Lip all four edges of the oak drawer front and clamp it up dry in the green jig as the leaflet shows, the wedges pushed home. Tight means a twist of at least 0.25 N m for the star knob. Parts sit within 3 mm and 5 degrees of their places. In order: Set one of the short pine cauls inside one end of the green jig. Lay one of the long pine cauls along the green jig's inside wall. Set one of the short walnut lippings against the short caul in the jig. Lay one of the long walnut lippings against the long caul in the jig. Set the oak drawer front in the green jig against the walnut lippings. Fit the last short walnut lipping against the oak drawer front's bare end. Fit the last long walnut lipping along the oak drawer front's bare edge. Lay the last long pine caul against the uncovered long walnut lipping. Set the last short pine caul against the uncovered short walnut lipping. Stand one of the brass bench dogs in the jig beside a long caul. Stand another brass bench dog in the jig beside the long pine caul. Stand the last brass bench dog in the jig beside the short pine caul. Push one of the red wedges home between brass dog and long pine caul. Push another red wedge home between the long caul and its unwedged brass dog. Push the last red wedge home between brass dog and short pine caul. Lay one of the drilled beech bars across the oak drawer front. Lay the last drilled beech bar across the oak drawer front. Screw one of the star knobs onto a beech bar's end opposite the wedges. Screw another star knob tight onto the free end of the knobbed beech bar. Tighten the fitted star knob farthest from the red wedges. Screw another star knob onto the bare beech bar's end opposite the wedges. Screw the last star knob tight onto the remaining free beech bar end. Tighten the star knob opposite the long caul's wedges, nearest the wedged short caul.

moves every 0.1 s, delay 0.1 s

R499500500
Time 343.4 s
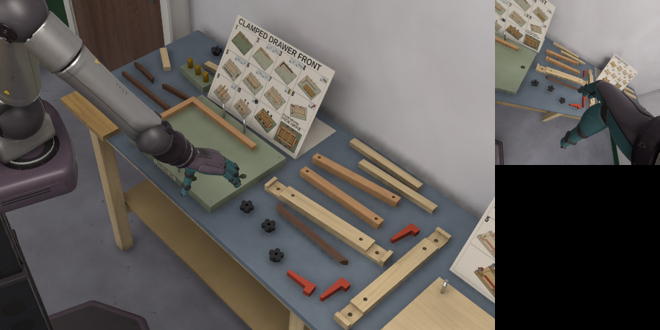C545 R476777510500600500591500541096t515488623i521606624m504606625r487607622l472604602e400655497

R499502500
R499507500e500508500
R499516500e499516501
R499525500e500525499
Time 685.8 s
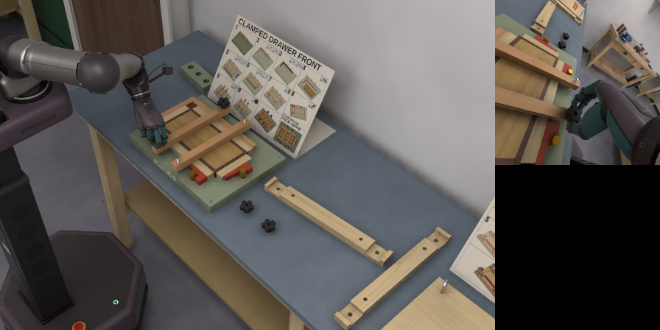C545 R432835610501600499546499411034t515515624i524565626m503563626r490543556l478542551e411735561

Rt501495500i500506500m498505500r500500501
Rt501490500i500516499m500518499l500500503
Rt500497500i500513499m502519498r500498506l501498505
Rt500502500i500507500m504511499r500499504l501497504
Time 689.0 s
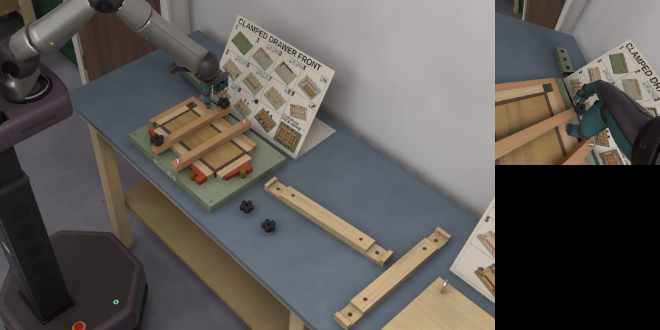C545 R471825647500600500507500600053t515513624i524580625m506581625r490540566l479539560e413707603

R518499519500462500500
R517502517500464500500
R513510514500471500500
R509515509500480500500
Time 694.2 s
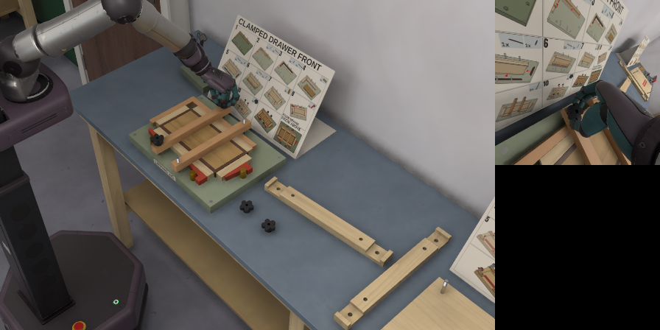C545 R480835654500600501597500477028t512525624i525569625m506566624r490543556l478541551e420717607

R500499499500500500500
R499499499500502500500t517533487i496480493
R499499499500505500500
R499499499500508500500
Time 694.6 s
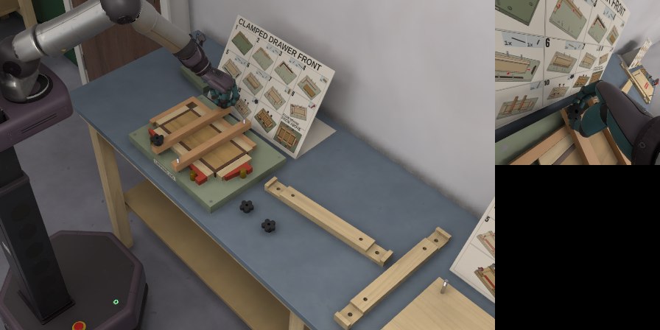C545 R480835654500600501598500479028t513525624i525569625m506566624r490543556l478541551e420717607

R499499499500511500500
R499499499500500500500
Rt518533486
hold
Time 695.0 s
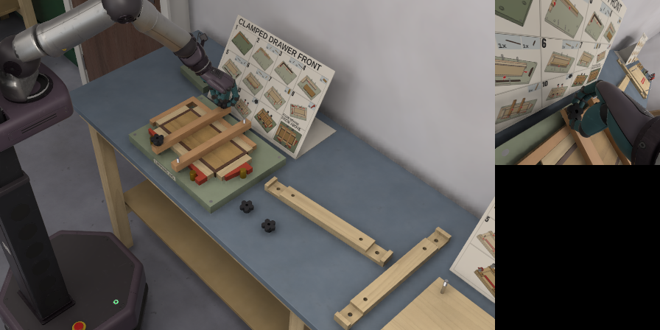C545 R480835654500600501597500475028t512525624i525569625m506566624r490543556l478541551e420718608

R499499500
hold
Rt514532489m499489496
Rt509516496i498490497m499494498
Rt500499500i500501500m501500500
Rt501498500i500503500m501502500
Rt501496500i500504500m500504500
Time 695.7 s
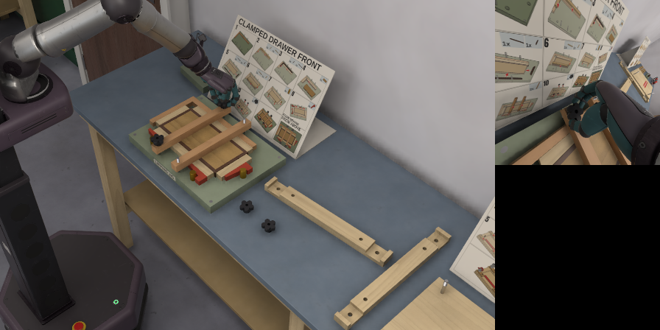C545 R480835654500600501597500477031t512523624i525570625m507566625r490543556l478541551e420717608

Rt502489500i499511500m500512500r500498502l500499502
Rt503488500i499512500m500513501r500499503l500499503
Rt502493500i499506500m500509501r500498507l501498506
Rt501499500l501500504
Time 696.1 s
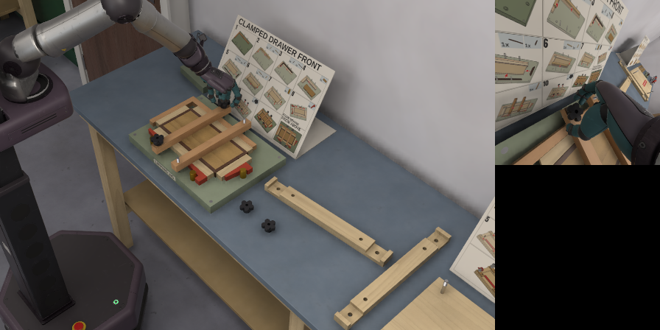C545 R480835654500600501597500476054t515512624i524582625m507579625r490542559l478540553e420717608

Rt500502500i500498500r500500502l501500502
Rr500500502l500500502
R499492498r500500502
R499481494
R500478480500502500500r500500502l501500502
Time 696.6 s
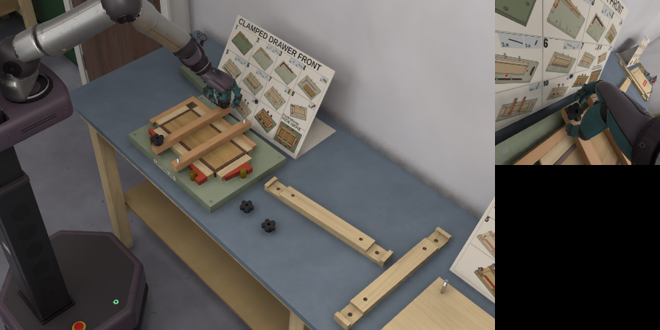C545 R480834654500600501597500476053t515513624i524580625m507580626r490541564l478540558e420717608

R501486461500505500500
R503498445500507500500r500499501
R503505438500507500500e493497470
R503507436500507500500e494500470
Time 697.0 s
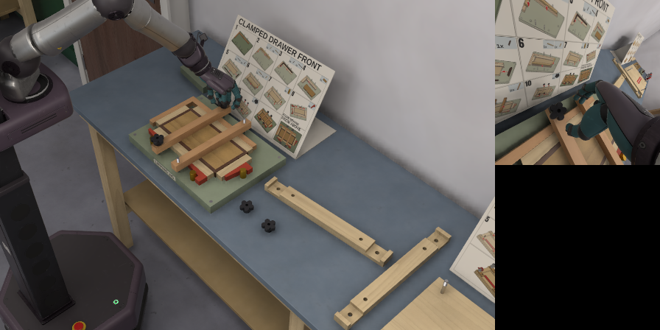C545 R480830644500600501596500472053t515513624i524580625m507580626r490541566l479539559e416712602

R503508435500507500500e493501469
R504508435500508500500e494502472
R506508436500508500500e494504473
R509508437500508500500e496506475
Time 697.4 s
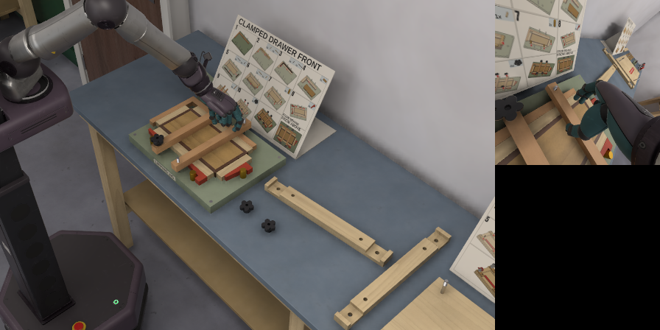C545 R482832621500600501593500464053t515513624i524580625m507580626r490540566l479540559e414712591

R512509437499508500500e497508476
R514508437499508500500
R517509438500507500500
R520508439500507499500
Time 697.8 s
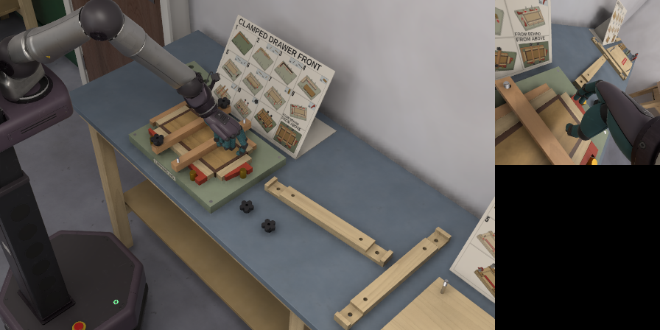C545 R486836599500600500589500455053t515513624i524580625m507580626r490540566l479540559e413714583

R522508440500508499500
R524507441499508499500e503521481
R526507442500508500500
R527508443500508500500
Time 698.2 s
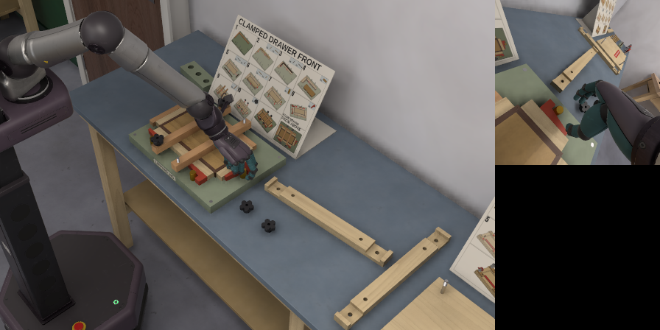C545 R494839579500600500585500447053t515513624i524580625m507580626r490540566l479540559e413720577

R529508443500507500500
R530508445499507499500
R530507445499507499500
R527506451499507499500
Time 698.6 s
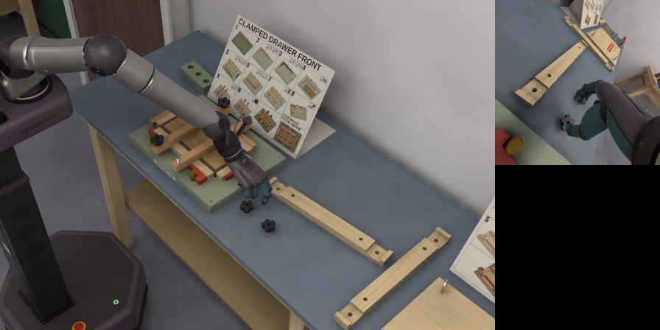C545 R504842559500600501580501440053t515513624i524580625m507580626r490540566l479540559e415731569

R522505460500506500500
R514503474
R507501487
hold
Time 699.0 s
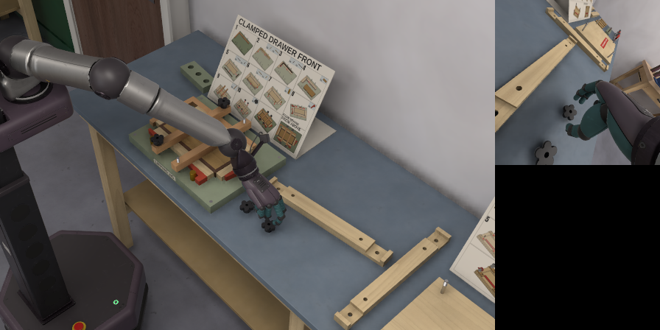C545 R513844544499600500575501434053t515513624i524580625m507580626r490540566l479540559e416743565

R499499500499500499500
R499498500
hold
hold
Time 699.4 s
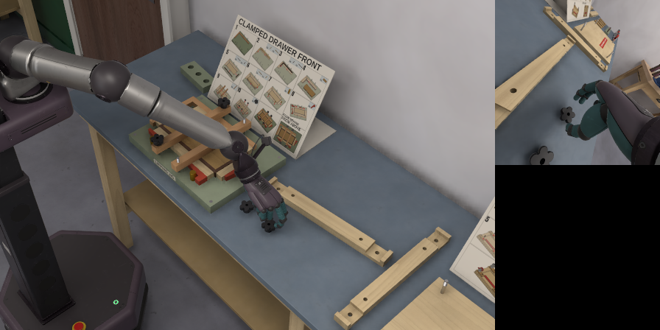C545 R513845543500600500575500434053t515513624i524580625m507580626r490540566l479540559e416744565

hold
R499505500500497500500t500505500i500495500m500495500
R499511500500495500500
R499518500501495500500t500505500i500495500m500495500
R499520500t500504500i500495500m500494500
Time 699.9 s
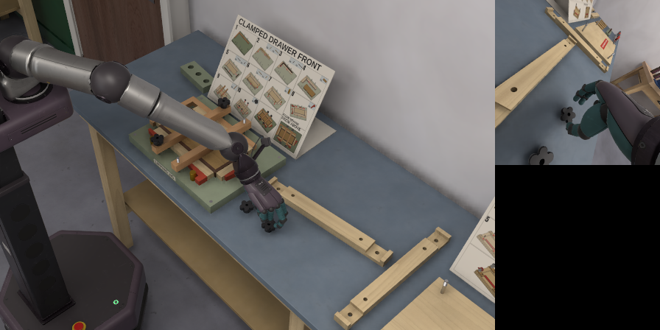C545 R513846543500600500577500436045t515516624i524577625m506577626r490540566l479540559e416746564

R498518500t500503500i500495500m500495500
R498514500t500503500i500495500m500494500
Rt500503500i500495500m500494500
R499503501t500504500i500494500m500494500
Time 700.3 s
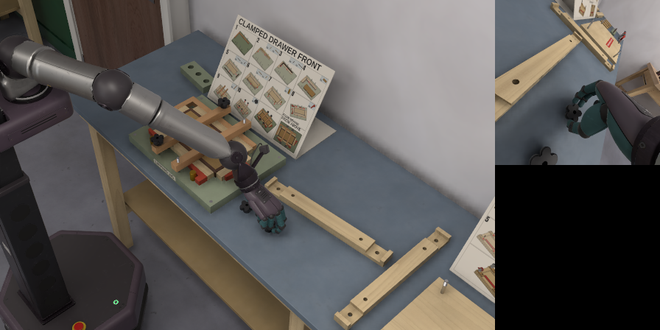C545 R513852542500600501578501438035t515520624i524571625m506570626r490540566l479540559e417751564

Rt500499500i500494500m500497500
Rt500503500i499499500m500498499
Rt501510498i499498499m500497498r500501498l500500498
Rt501516497i499496498m500495498r500500497
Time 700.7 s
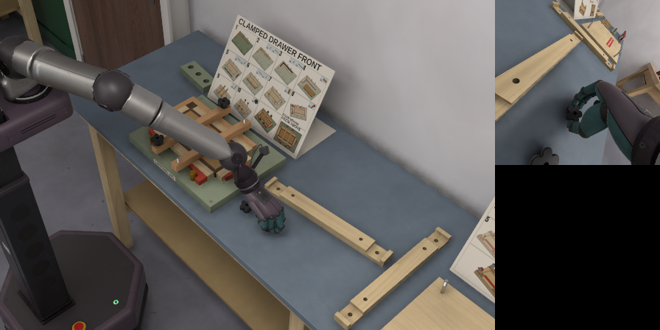C545 R514853543500600500578500438032t515520624i524566626m506566626r490540566l479540559e417751564

Rt501515497i499494498r500500497l501500497
Rt501515497i499492498m500493498r500500497
Rt501514497r500500497l501501498
R499497500r500500497l500500498
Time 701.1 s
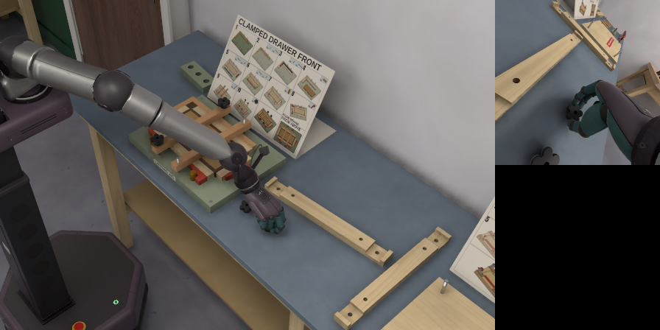C545 R513853543500600501578500438029t515523624i524567625m506566625r490540563l479540556e417751564

R499486500r500500497l500500498
R499473501
R498458505500499499500r500501497l500501498
R496450512500498500500
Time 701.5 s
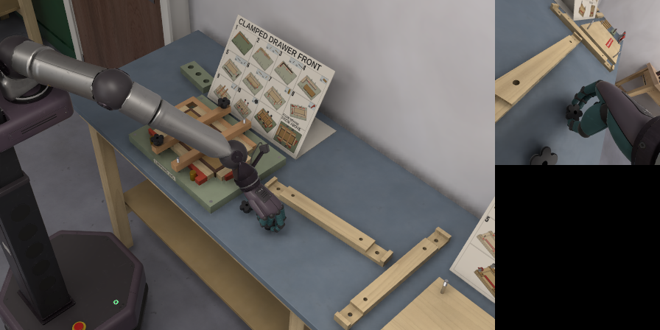C545 R514850543500600501578501438029t515523624i524567625m507566625r490540559l479540554e416749563

R494450523500496500500
R492455535500494500500r500501499l500501498
R490467548500492500500
R488478557500491500500
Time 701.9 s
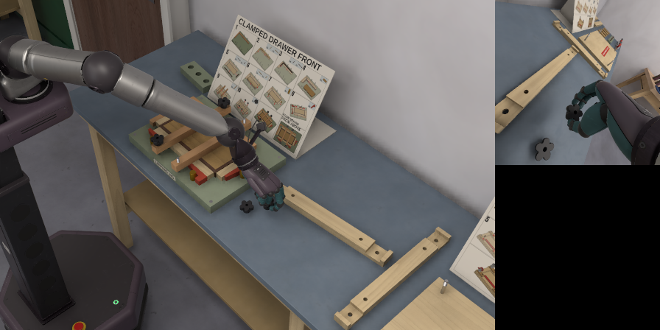C545 R512834549500600500581500441029t515523624i524567625m507566625r490541557l478541552e413735564

R487488563500490500500r499501499
R487493565500490500500
R487495566500490500500
R486495566500489500500
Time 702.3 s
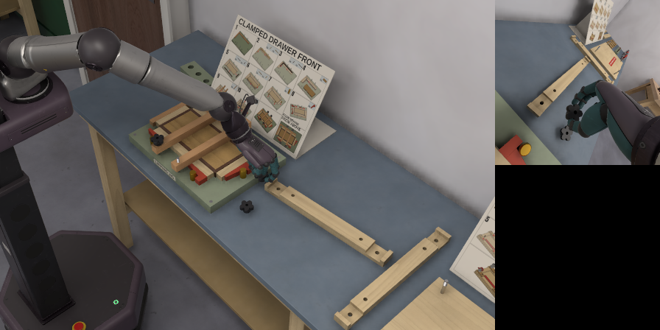C545 R508828570500600500587500450029t515523624i524567625m507566625r490542556l478542551e412724570

R486495566500489501500
R486495565500489501500
R486496565501490500500
R487496566501490500500
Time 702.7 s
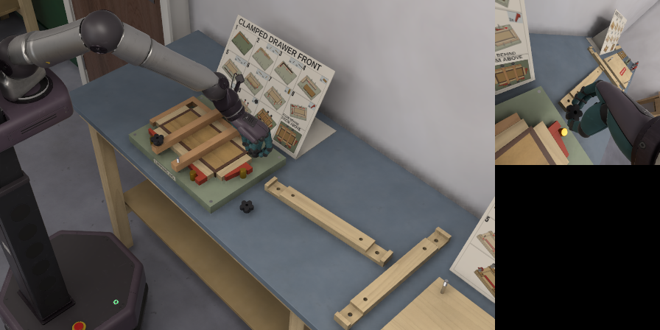C545 R504827593500600500593500462029t515523624i524567625m507566625r489542556l478542551e413718579

R486495566501490500500
R487495566500489500500
R486497565500489500500
R487500562500490500500
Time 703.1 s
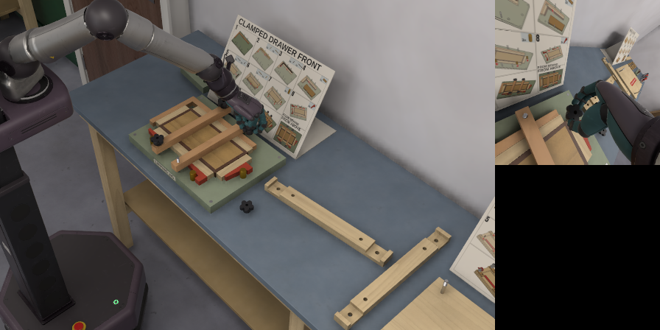C545 R500825616500600500596500474029t515523624i524567625m507566625r489542556l478542551e415715588

R489507549500492500500
R492513534500495500500
R495512517500497500500
R498507507
